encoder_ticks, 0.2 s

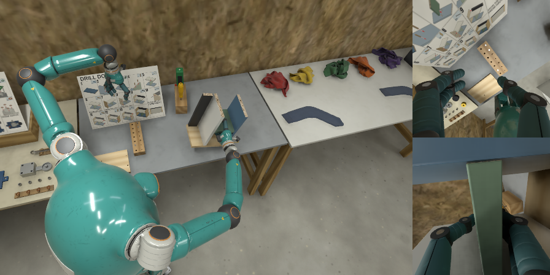R joints 63 29 -55 61 -11 20 -91, 664 49 190, 52 85 0, -26 15 -95, 9, tips 0 -13 143, 12 13 147, -12 14 147. L joints 105 104 -86 108 -70 94 -49, 362 436 302, 0 0 -100, 28 -96 0, 58, tips 0 38 146, 12 -37 147, -12 -37 147. Torso joints 487. Base. Camera -58 -442 1235, 46 36 -81, 68 -73 7
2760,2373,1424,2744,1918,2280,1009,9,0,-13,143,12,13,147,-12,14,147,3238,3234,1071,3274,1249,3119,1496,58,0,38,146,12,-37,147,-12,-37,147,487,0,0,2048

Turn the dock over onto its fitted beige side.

2743,2356,1452,2732,1875,2291,926,0,0,23,119,12,-24,125,-12,-24,123,3236,3235,1070,3275,1249,3118,1496,58,0,38,146,12,-37,147,-12,-36,147,487,0,0,2048
